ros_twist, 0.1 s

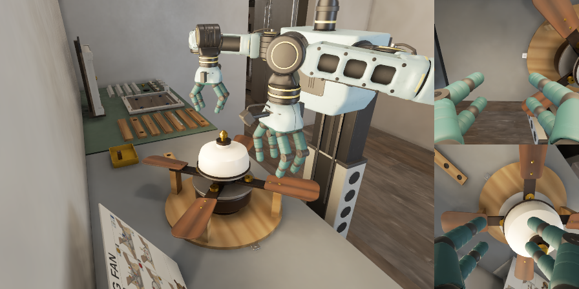R 386 -124 321, 0 1 -100, -69 73 1, 50, tips 19 -32 131, 19 33 131, -19 33 131, -19 -33 131. L 413 280 330, 0 0 -100, -1 -100 0, 54, tips 18 35 131, 19 -36 131, -19 -35 131, -19 35 131. Base. Camera 744 684 631, -38 -80 -46, -90 43 -1

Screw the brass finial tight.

right_twist: {linear: {x: -0.006, y: -0.246, z: 0.011}, angular: {x: 0.01, y: -0.01, z: 1.25}}
right_gripper: {position: 0.050}
right_thumb: {thumb_x: 0.000, thumb_y: 0.000, thumb_z: 0.000}
right_index: {index_x: 0.000, index_y: 0.000, index_z: 0.000}
right_middle: {middle_x: 0.000, middle_y: 0.000, middle_z: 0.000}
right_ring: {ring_x: 0.000, ring_y: 0.000, ring_z: 0.000}
left_twist: {linear: {x: 0.000, y: 0.000, z: 0.000}, angular: {x: 0.00, y: 0.00, z: 0.00}}
left_gripper: {position: 0.055}
left_thumb: {thumb_x: 0.000, thumb_y: 0.000, thumb_z: 0.000}
left_index: {index_x: 0.000, index_y: 0.000, index_z: 0.000}
left_middle: {middle_x: 0.000, middle_y: 0.000, middle_z: 0.000}
left_ring: {ring_x: 0.000, ring_y: 0.000, ring_z: 0.000}
cmd_vel: {linear: {x: 0.000, y: 0.000}, angular: {z: 0.00}}
